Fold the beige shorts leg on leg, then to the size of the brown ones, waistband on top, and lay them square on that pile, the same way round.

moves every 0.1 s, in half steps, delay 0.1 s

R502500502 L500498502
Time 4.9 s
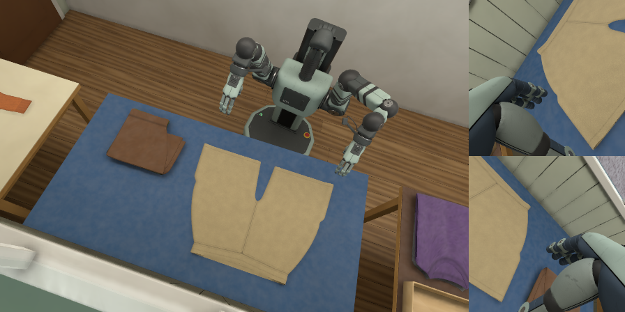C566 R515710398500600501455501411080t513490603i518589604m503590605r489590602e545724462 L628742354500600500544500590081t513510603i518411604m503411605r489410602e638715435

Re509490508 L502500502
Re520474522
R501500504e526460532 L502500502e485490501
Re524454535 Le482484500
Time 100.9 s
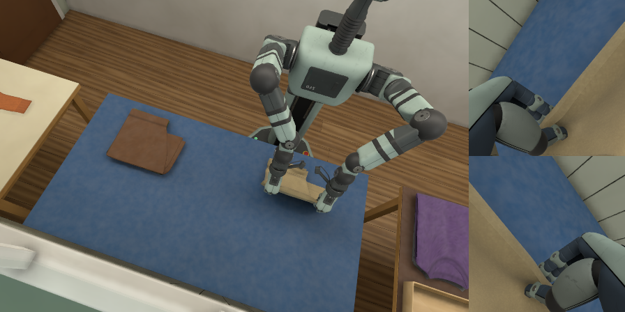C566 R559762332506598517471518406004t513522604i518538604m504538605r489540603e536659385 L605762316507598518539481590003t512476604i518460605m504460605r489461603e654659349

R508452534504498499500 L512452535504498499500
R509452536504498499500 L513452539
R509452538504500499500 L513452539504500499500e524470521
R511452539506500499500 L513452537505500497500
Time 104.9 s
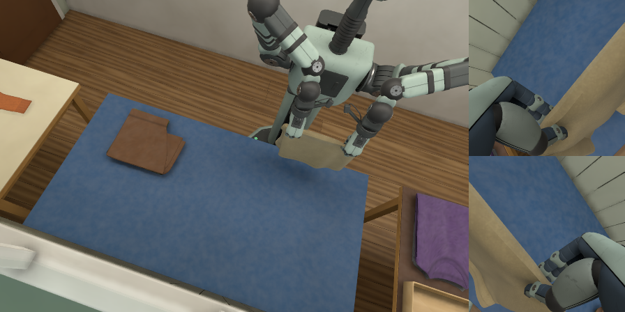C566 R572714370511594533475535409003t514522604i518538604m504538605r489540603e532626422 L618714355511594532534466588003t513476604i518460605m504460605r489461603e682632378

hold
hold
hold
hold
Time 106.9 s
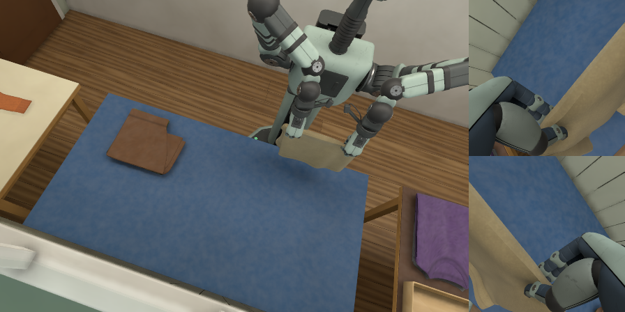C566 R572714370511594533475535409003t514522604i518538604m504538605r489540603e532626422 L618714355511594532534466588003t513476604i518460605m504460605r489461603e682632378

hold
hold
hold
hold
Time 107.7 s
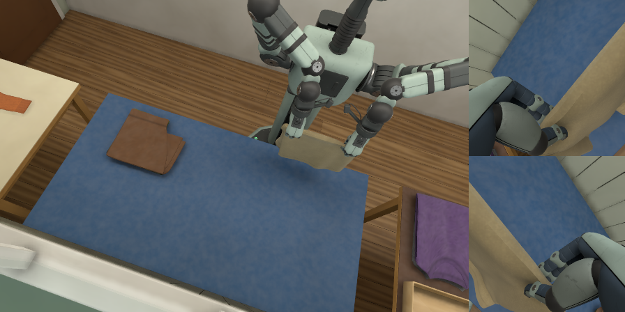C566 R572714370511594533475535409003t514522604i518538604m504538605r489540603e532626422 L618714355511594532534466588003t513476604i518460605m504460605r489461603e682632378

hold
B500499500
B500496500
B500490500
B500483500
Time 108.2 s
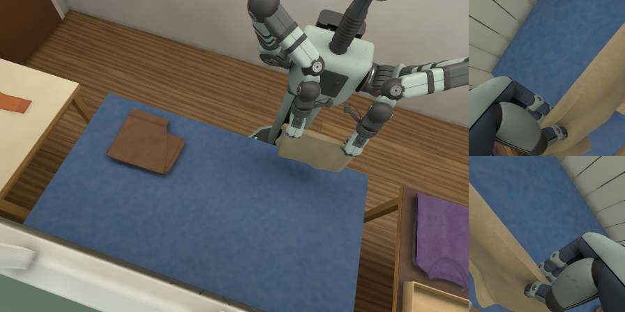C566 R572714370511594533475535409003t514522604i518538604m504538605r489540603e531626422 L618714355511594532534466588003t513476604i518460605m504460605r489461603e681632378

B500477500
B500472500
B500466500
B500461500
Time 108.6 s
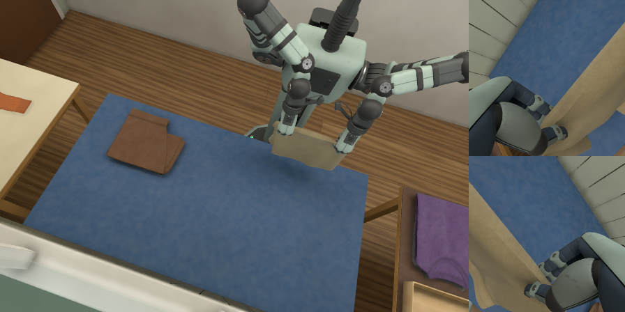C566 R565714372511594533475535409003t514522604i518538604m504538605r489540603e522627425 L611714357511594532534466588003t513476604i518460605m504460605r489461603e672632381

B500456500
B500451500
B500447500
B500442500
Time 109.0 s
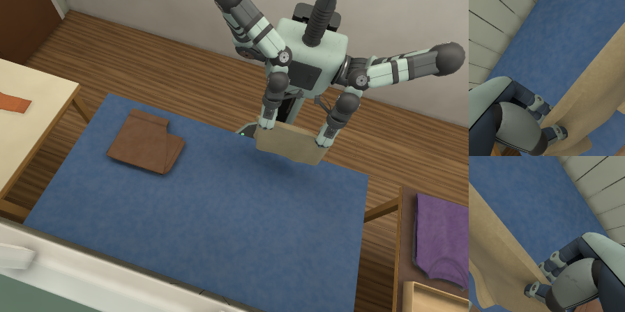C566 R546714379511594533475535409003t514522604i518538604m504538605r489540603e505627431 L592714364511594532534466588003t513476604i518460605m504460605r489461603e655632387

B500439500
B500436500
B500433500
B500432500
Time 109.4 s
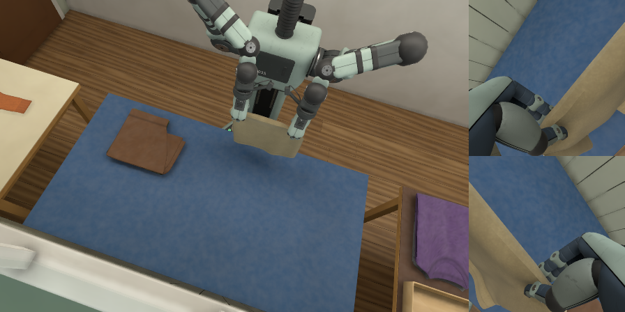C566 R521714387511594533475535409003t514522604i518538604m504538605r489540603e480627439 L567714372511594532534466588003t513476604i518460605m504460605r489461603e630632395

B500430500
B500428500
B500428500
B500428500
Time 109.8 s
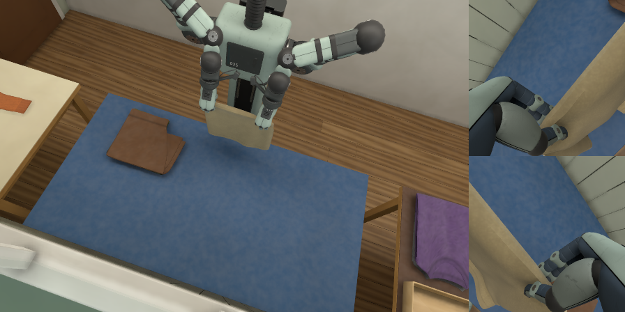C566 R493714396511594533475534409003t514522604i518538604m504538605r489540603e452626448 L538714381511594532534466588003t513476604i518460605m504460605r489461603e602632404

B500428500
B500430500
B500431500
B500433500
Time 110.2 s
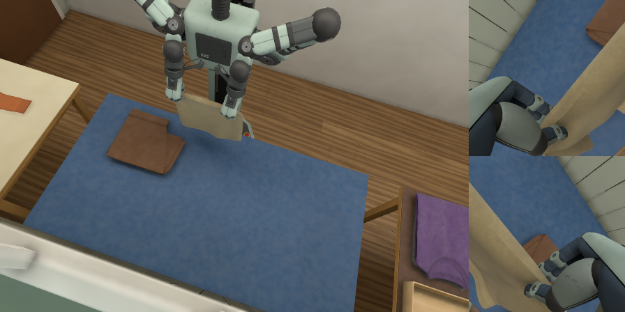C566 R463714406511594533475534409003t514522604i518538604m504538605r489540603e423626457 L509714391511594532534466588003t513476604i518460605m504460605r489461603e573632414

B500436500
B500439500
B500443500
B500446500
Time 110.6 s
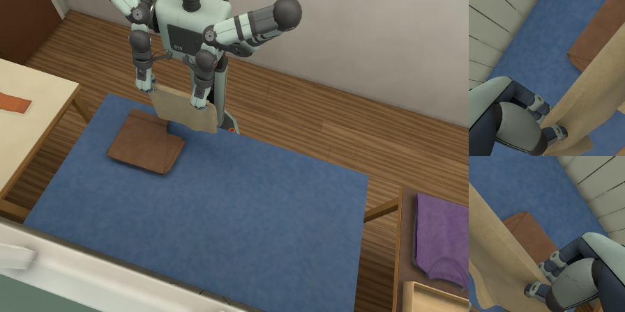C566 R437714414511594533475534409003t514522604i518538604m504538605r489540603e397626466 L482714399511594532534466588003t513476604i518460605m504460605r489461603e547632422

B500449500
B500454500
B500460500
B500465500
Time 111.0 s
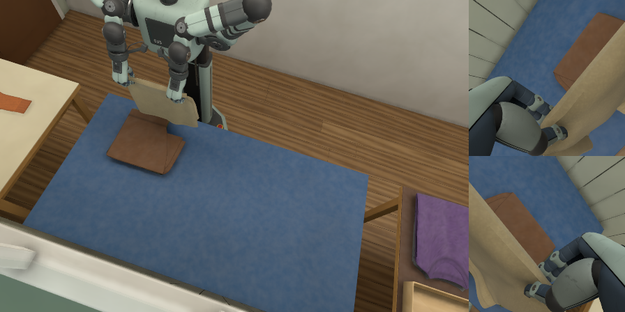C566 R416714421511594533475534409003t514522604i518538604m504538605r489540603e376626473 L462714406511594532534466588003t513476604i518460605m504460605r489461603e526632429

B500472500
B500477500
B500483500
B500489500
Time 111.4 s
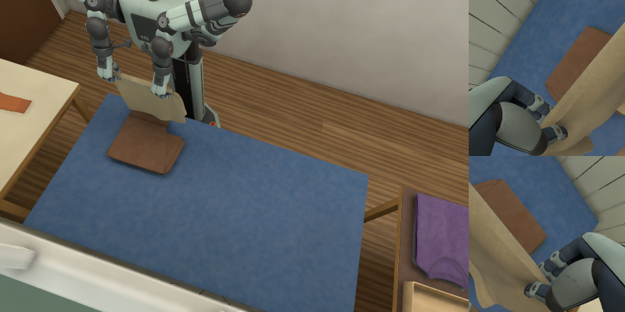C566 R404714425511594533475534409003t514522604i518538604m504538605r489540603e364626477 L449714410511594532534466588003t513476604i518460605m504460605r489461603e514632433

B500495500
hold
hold
hold
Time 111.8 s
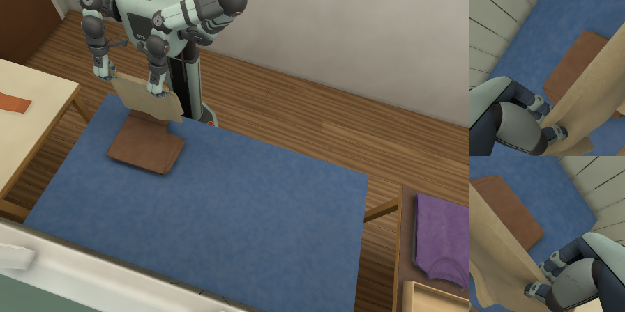C566 R401714426511594533475535409003t514522604i518538604m504538605r489540603e361626478 L446714411511594532534466588003t513476604i518460605m504460605r489461603e511632434

hold
hold
R497500504 L497498504
hold
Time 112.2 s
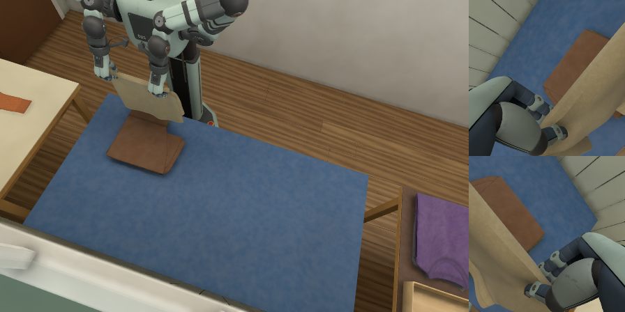C566 R401714426511594533475535409003t514522604i518538604m504538605r489540603e361626477 L447714411511594532534466588003t513476604i518460605m504460605r489461603e511632434

hold
R500498502
hold
hold
hold
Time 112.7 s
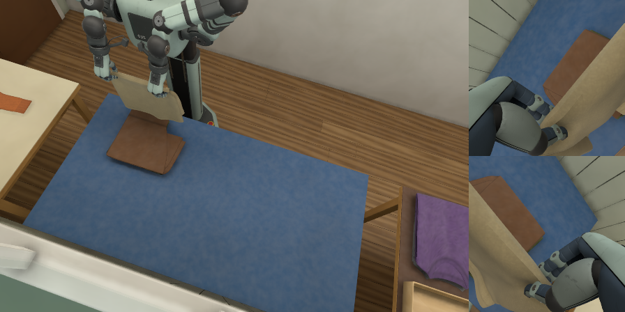C566 R402714426511594533475535410003t514522604i518538604m504538605r489540603e361626478 L447714411511594532534466588003t513476604i518460605m504460605r489461603e511632434

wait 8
R503504494 L503504494
R507510487 L507510487e504516478
R507516483 L507516483e506522471
R508518481502500498500 L508518481502500500500e503522472
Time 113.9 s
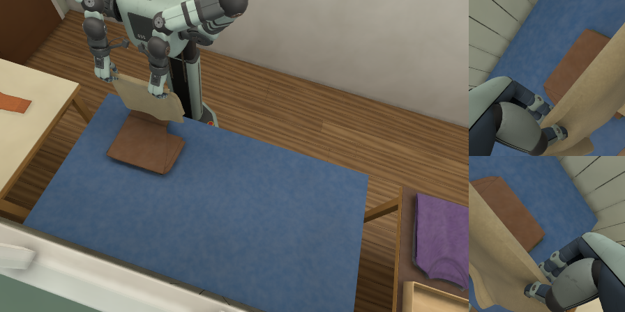C566 R402715425511594533475535410003t514522604i518538604m504538605r489540603e362627476 L447715410511594532534466588003t513476604i518460605m504460605r489461603e511633432

R507518483 L506518481e500518478
R507520483 L505520485502500498500
R505524485502500498500 L503524486502500498500
R503526486 L500526488
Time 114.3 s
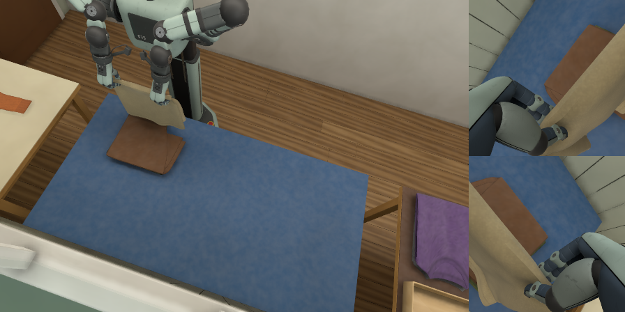C566 R404719420511593534475536410003t514522604i518538604m504538605r489540603e364629470 L449720405511594534534465587003t513476604i518460605m504460605r489461603e511637428

R500530488 L500528490502500500500
R500532490500498498500 L500530492502500500500
R500532492502498498500 L498532491502500500500
R498532491 L496530491502500498500
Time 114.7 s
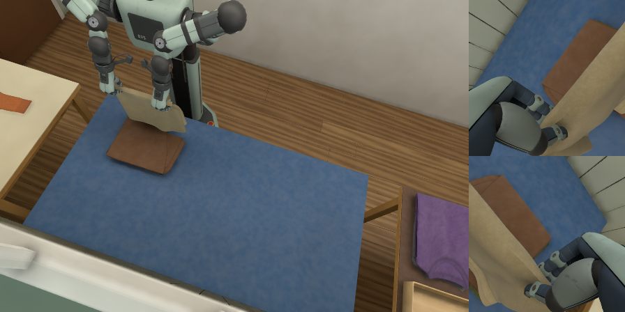C566 R404726417512593535476537410003t514522604i518538604m504538605r489540603e365632465 L449726403512593535534463587003t513476604i518461605m504460605r489461603e510640424

R496530491 L496530491502500498500
R496528489502500498500 L496528489502500500500
R496526487 L494524487502500500500
R494524487 L494522487
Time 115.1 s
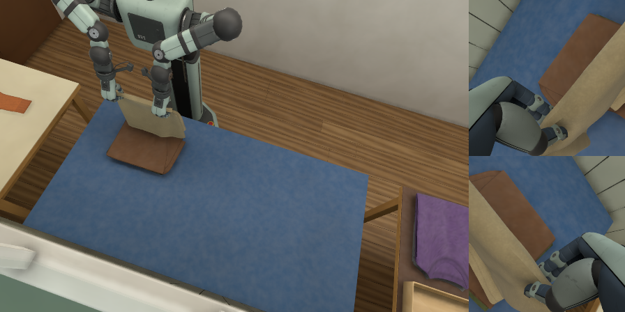C566 R403733415512592537477539411003t514522604i518538604m504538605r489540603e366635459 L448733400512592537533461586003t513476604i518461605m504460605r489461603e507643419

R492522486 L494522487502500500500
R494520487502500498500 L494520487
R496516489 L494516487502500498500
R496514489 L496512489
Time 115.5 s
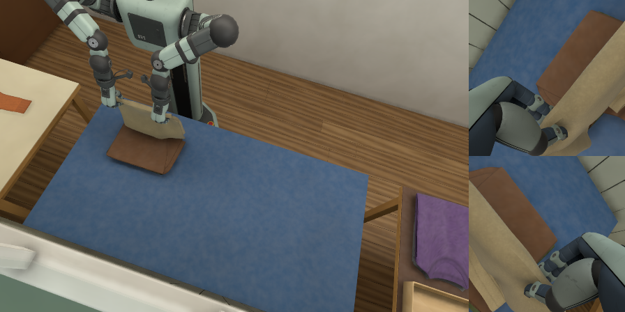C566 R402738411513592538477540411003t514522604i518538604m504538605r489540603e366639455 L447738397512592538534460585003t513476604i518461605m504460605r489461603e504645416

L497506495
R498500500
hold
hold
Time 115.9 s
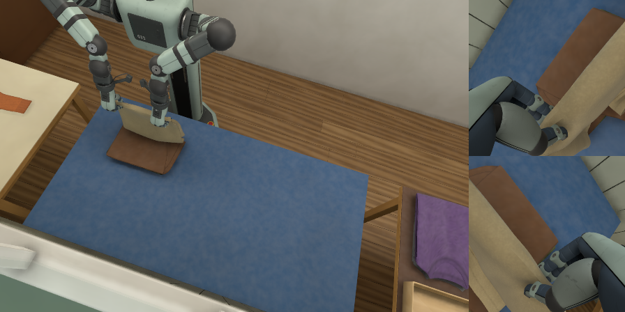C566 R402740409513591538477540412003t514522604i518538604m504538605r489540603e366640454 L447740395513591539533459585003t513476604i518461605m504460605r489461603e503646414

hold
hold
hold
R497500504 L500498502
hold
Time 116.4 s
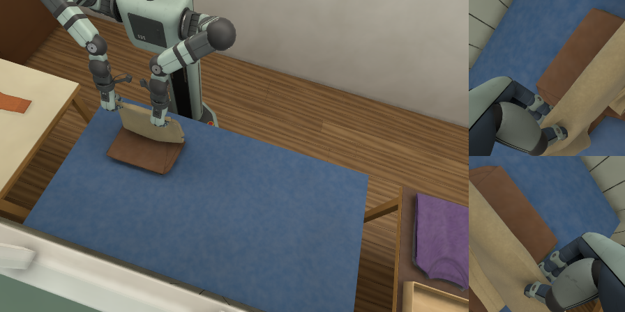C566 R402740409513591538477540411003t514522604i518538604m504538605r489540603e366640454 L447740395513591539533459585003t513476604i518461605m504460605r489461603e503646414

hold
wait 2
R500490502 L500490502
R499482504 L499482504
R501476506 L501476506
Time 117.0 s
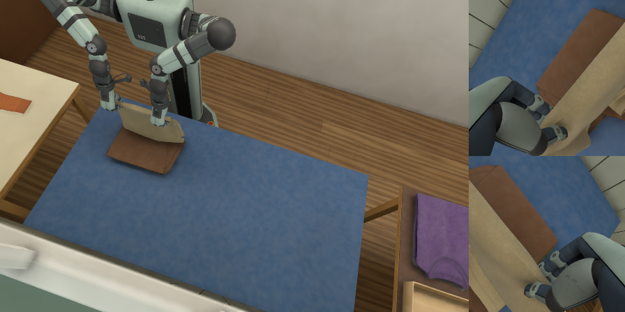C566 R402739409513591538477540412003t514522604i518538604m504538605r489540603e366640454 L447739395513591539533459585003t513476604i518461605m504460605r489461603e503646415

R500476508502500500500 L502474509
R502474509 L502474509502500500500
R502474509 L502474509
R502476511 L504474511
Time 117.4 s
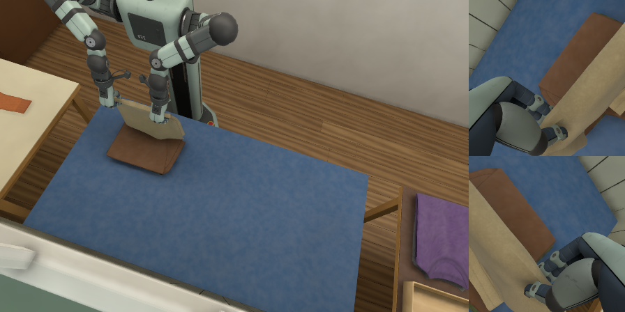C566 R402734410513591539477541412003t514522604i518538604m504538605r489540603e366638457 L447734396513591539533459585003t513476604i518461605m504460605r489461603e504644417

R504476513 L504474513
R505474517502500498500 L505474515502500498500
R506476520 L506476520
R506478524 L508478524
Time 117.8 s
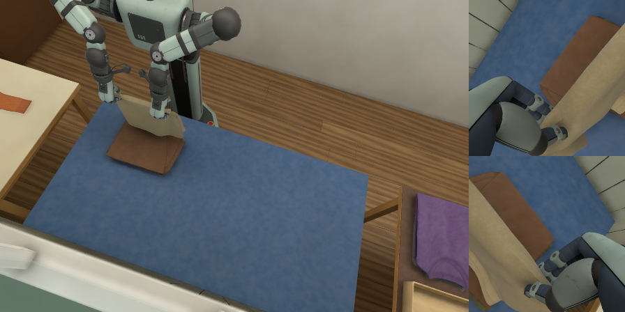C566 R403729413513591540477542412003t514522604i518538604m504538605r489540603e365635460 L448729398513591540533458585003t513476604i518461605m504460605r489461603e506641420

R509480528 L509480526
R508486530 L511486529
R508496530502500500500 L510496531
R507508526 L509508526502500498500
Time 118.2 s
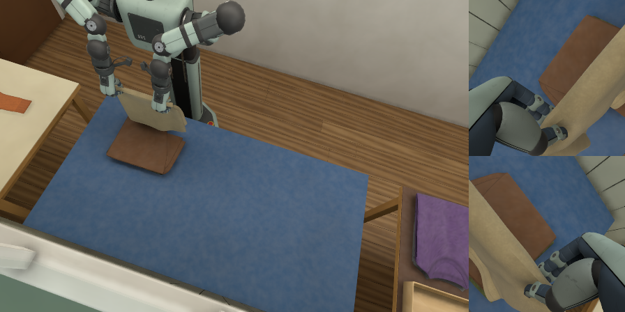C566 R405726418513591540477542412003t514522604i518538604m504538605r489540603e365632464 L450725403513591540533458584003t513476604i518461605m504460605r489461603e510639424

R506516522502500498500 L506516522
R504520513 L504520513
R499520506e495514483 L501520506
R498522502 L500520502502500500500
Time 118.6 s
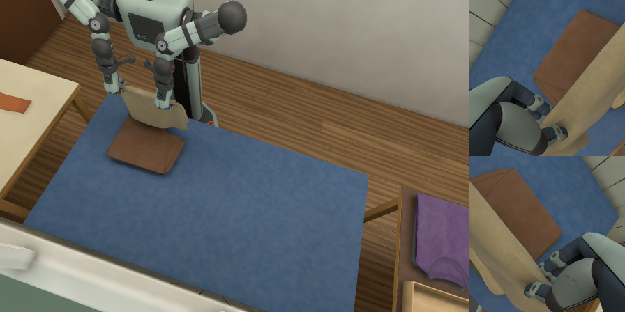C566 R407728422514590541477543413003t514522604i518538604m504538605r489540603e365633463 L451728407514590541533457584003t513476604i518461605m504460605r489461603e510640424

R498522502 L498520500
R498520500 L498518500
R498518500502500500500 L498518500
hold
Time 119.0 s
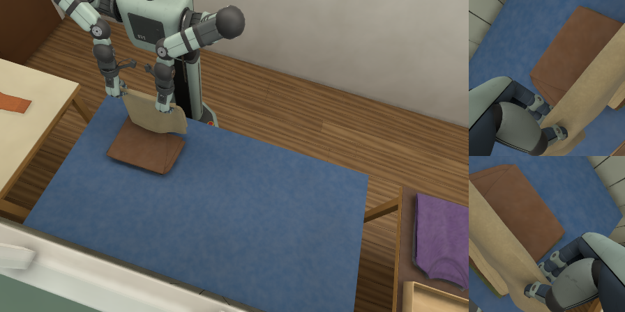C566 R406733421514590541477543413003t514522604i517538604m504538605r489540603e365635460 L451733407514590542533456584003t513476604i518461605m504460605r489461603e509642421

R500502502 L500502500
hold
hold
hold
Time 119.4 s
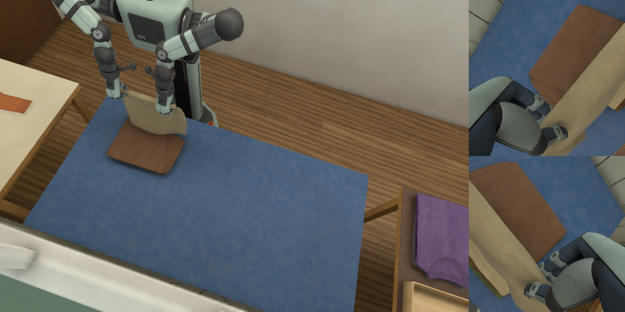C566 R406735421514590542477544413003t514522604i517538604m504538605r489540603e365636459 L451735406514590541533456584003t513476604i518461605m504460605r489461603e508642420

hold
hold
hold
hold
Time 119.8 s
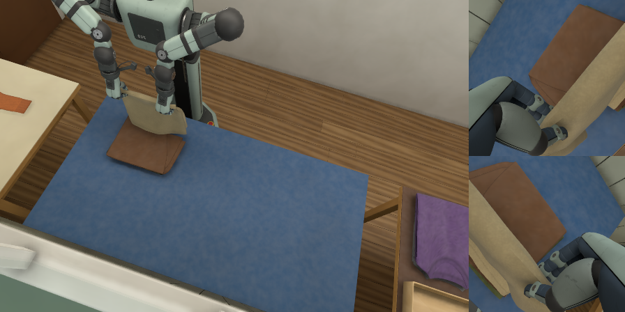C566 R406735421514590542477544413003t514522604i517538604m504538605r489540603e365636459 L451735406514590541533456584003t513476604i518461605m504460605r489461603e508642420

R497506495500500498500 L497506495502500498500
R494516489502500498500 L494514489
R492522480504500499500 L493520482504500499500
R492524478504500499500 L492522478506500499500
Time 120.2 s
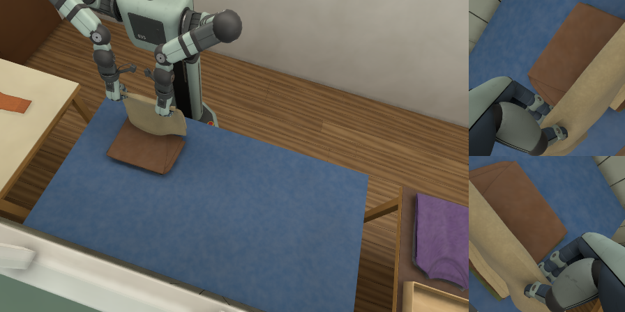C566 R406737419514589543477545414003t514522604i517538604m504538605r489540603e365637457 L450737404514589543533455583003t513476604i518461605m504460605r489461603e507643419

R492524478504500499500 L492524478506500499500
R492526478507500497500 L492526478504500499500
R490528476507500497500 L490528476504500499500
R489530473506500499500 L489530471507500497500
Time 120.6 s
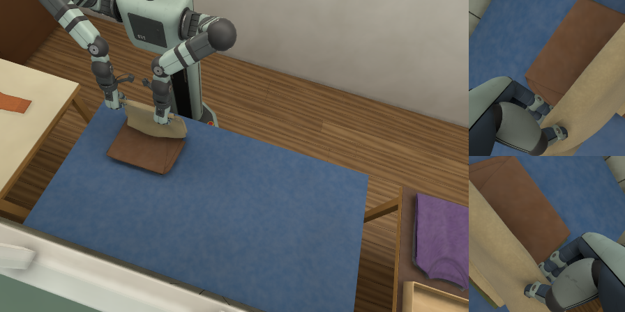C566 R404743414516587547478549416003t514522604i517538604m504538605r489540603e365642452 L449742399515587546532451581003t513476604i518461605m504460605r489461603e503647414

R489530471504500499500 L490532469507500497500
R490532469505500497500 L489532471506500499500
R491532472507500497500 L491530472506500499500
R491532472507500497500 L491530472504498499500
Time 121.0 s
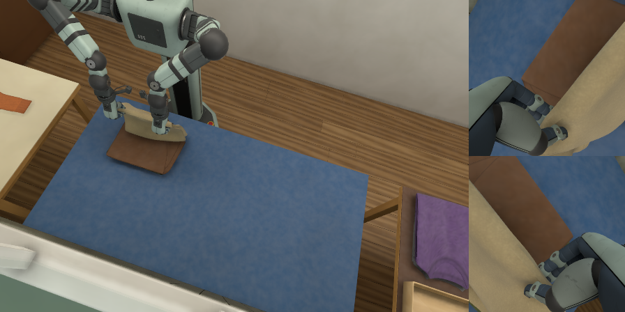C566 R402750407517585550479553418003t514522604i517538604m504538605r489540603e366648447 L447749393517584551531447578003t513476604i518461604m504460605r489461603e497652409

R489530471507500497500 L489532471505498497500
R489530473 L489532473507500497500
R491530474504500499500 L489528473506500499500
R492528476506500499500 L490526476504500499500
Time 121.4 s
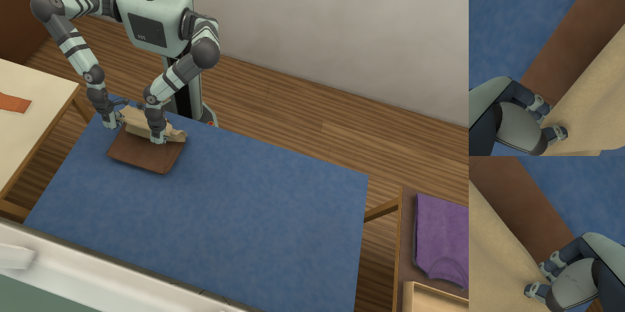C566 R400756401518582554480557420003t514522604i517538604m504538605r489539603e368655441 L444756386518582555530442576003t513476604i518461604m504460605r489461603e491657405

R492524476504500499500 L492524478504500499500
R492522480504500499500 L494522480504500499500
R493520482 L493520482504500499500
R495518485502500498500 L495518485
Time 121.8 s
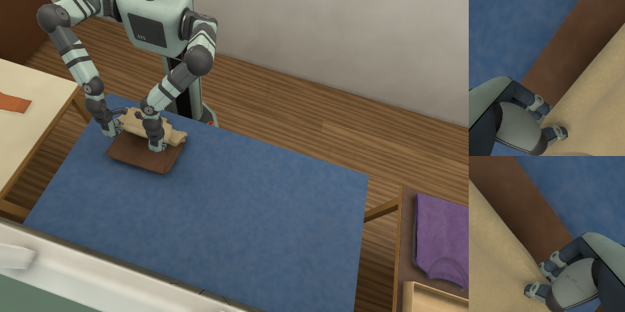C566 R398762396518580558480560423003t514522604i517537604m504538605r489539603e370662438 L443762381519580558529440574003t513476604i518461604m504460605r489461603e486662403

R497510493 L496510491
hold
L499498504500500500500
hold
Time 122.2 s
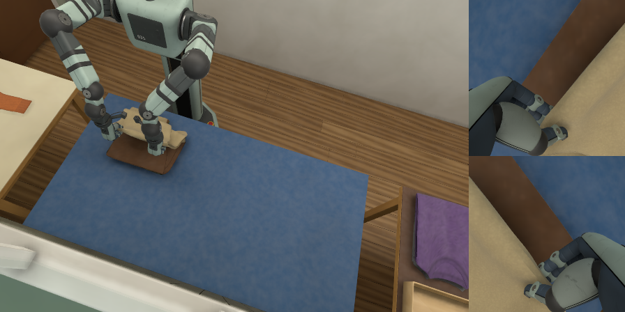C566 R397764394519579558481561423003t514522604i517537604m504538605r489539603e371665436 L442764379519579558529439574003t513476604i518461604m504460605r489461603e484665402

hold
L500498502
R498500498 L500500500
R496504491 L497502493
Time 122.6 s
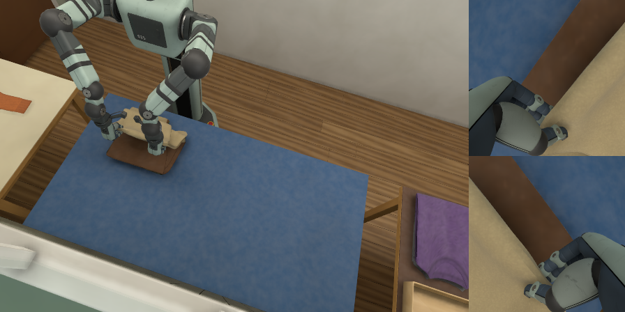C566 R397764394519579558481561423003t514522604i517537604m504538605r489539603e371665436 L442764379519579558529439573003t513476604i518461604m504460605r489461603e484665402

R494506487502500498500 L494504487502500500500
R493508482 L494508480
R492510480 L492510478
R492512478 L492512478500500498500
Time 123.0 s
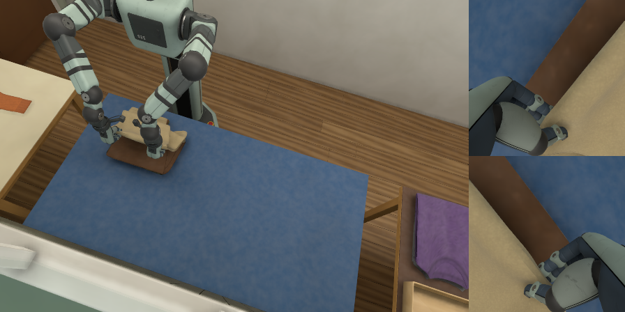C566 R396765391519578559481562424003t514522604i517537604m504538605r489539603e372667435 L441765376519579559530438573003t513476604i518461604m504460605r489461603e481667401

R492514478 L492514478
R492516478502500500500 L492516476
R492516478 L492516478502500500500
R492518478502500498500 L492516478
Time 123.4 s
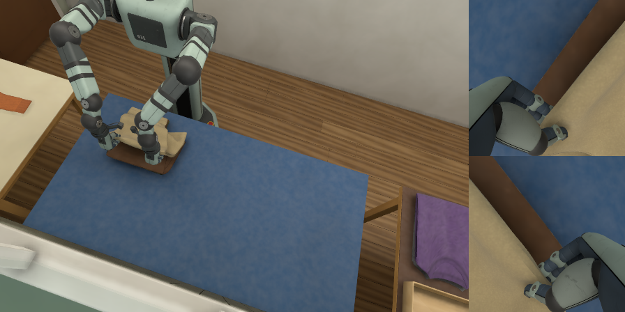C566 R394769385519578560481563424003t514522604i517537604m504538605r489539603e375673433 L439769370520578559529438573003t513476604i518461604m504460605r489461603e477671400

R494518478 L492518478
R494518480 L494518480
R493518484 L493518482502500498500
R492518486 L495518485
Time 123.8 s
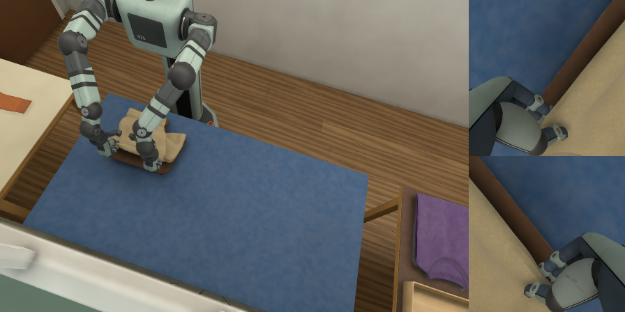C566 R393773380520577560481563425003t514522604i517537604m504538605r489539603e378680431 L438773365520577560529437572003t513476604i518461604m504460605r489461603e472677399

R494518487 L494518487
R496516489502500500500 L496516491
R497512495 L497510495
R498504500 L498504498
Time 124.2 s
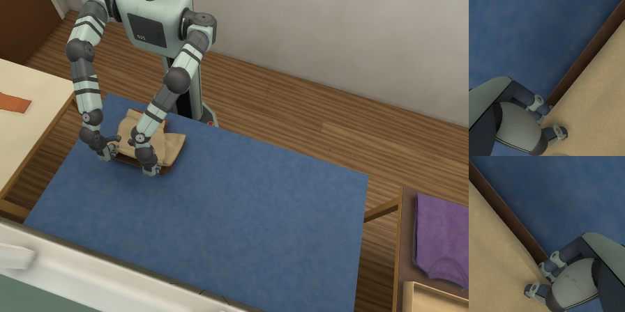C566 R392777376520577561481564426003t514522604i517537604m504538605r489539603e381687430 L436777362520577561529436571003t513476604i518461604m504460605r489461603e467683400

hold
hold
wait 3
R499498506 L501498504
L503498505
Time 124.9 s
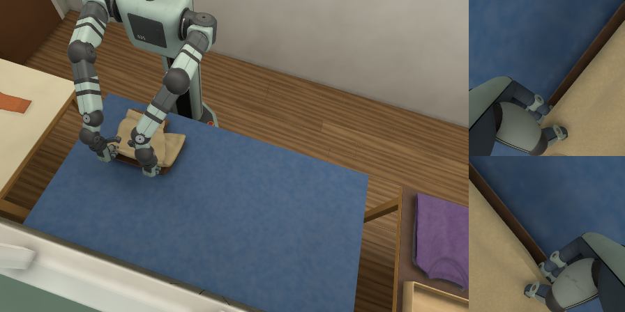C566 R392777376519577561481564426003t514522604i517537604m504538605r489539603e382689430 L436777362520577561529436571003t513476604i518461604m504460605r489461603e467684400

hold
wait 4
R501498506t504540480 Lt505461480i496523486
Rt503534486i498486492m500495496r500504500 Lt504468485i498515491m501507495r500496500
R499498504t500514496i500507500m499512500r499515501 Lt501488497i500493501m499490500r499488501
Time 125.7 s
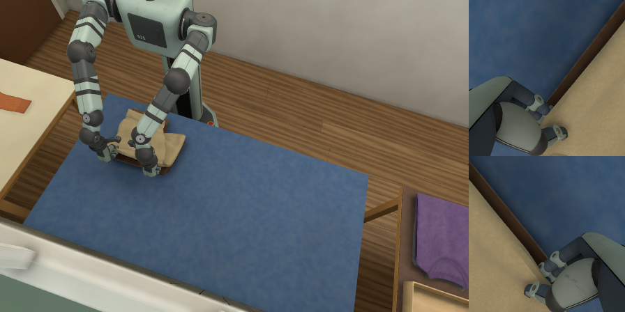C566 R392777376519577561481564426003t514522604i517537604m504538605r489539603e381689430 L437777362520577561529436571003t513476604i518461604m504460605r489461603e467684399

Rt499494501i500523502m500527502r500523500 Lt500508501i500477501m499478501r500475500
Rt499487501i500526501m501523501r500522500 Lt500514501i500477501m498476501r499475500
Rt499483501i500524499m502517499r501513499 Lt500519501i499477498m498481499r501484499
Rt500491500i500513499m501508498r501507499 Lt500510500i500489499m499491499r501493499
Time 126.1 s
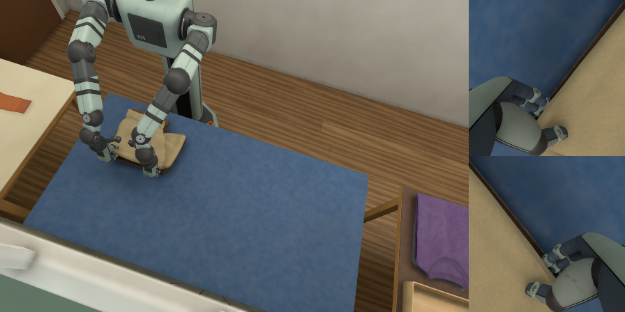C566 R392777376520577561481564426025t513520604i518557606m503559607r489560603e381689430 L437777362520577561529436571025t513479604i518443606m504442606r488440604e467684399

Rt500498500i500503500 Lt500503500i500497499m500497499
Rm500501500 Lt500499500
Rr500501500
Ri500499500
hold
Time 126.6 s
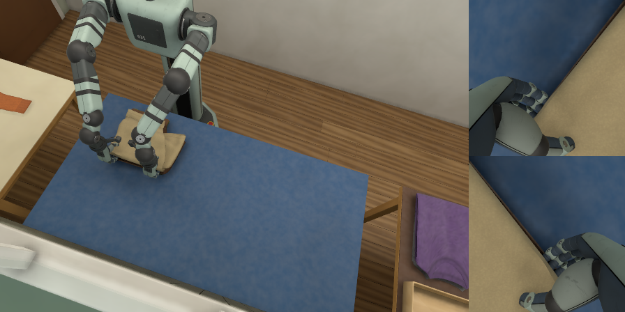C566 R392777376520577561481564426042t513512605i518567605m503566605r489567602e381689430 L437777362520577561529436571043t513488604i518433605m504433605r489433603e467684399

hold
R496498491 L496496491
R490496478498502500500 L492494476
R491492474 L489492471
R490488476 L491488474
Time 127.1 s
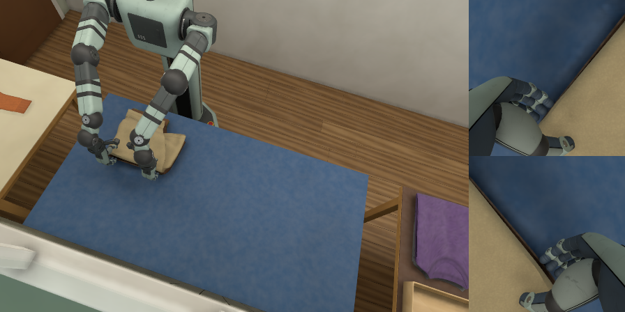C566 R390777373520577561481564425042t513512605i518567605m503566605r489567602e383692430 L436777358520577561529436571043t513488604i518433605m504433605r489433603e465686400

R490478476498500500500 L492478476498500502500
R492468480 L494470478
R492460488 L497460483
R494456499498500500500e494470497 L499456494498500500500
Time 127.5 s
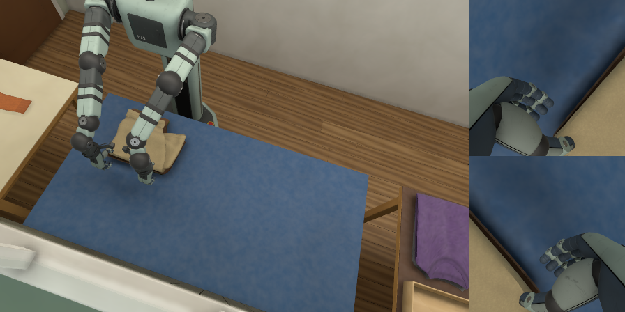C566 R388772366520577560481563425042t513512605i518567605m503566605r489567602e386701430 L434772352519577560529437572043t513488604i518433605m504433605r489433603e460690401

R495448507496500501500e491430492 L504450501
R497446518e488420498 L508448512498500500500
R498446522e485424503 L511446516498500502500
R499448524e485436505 L512448521496500501500
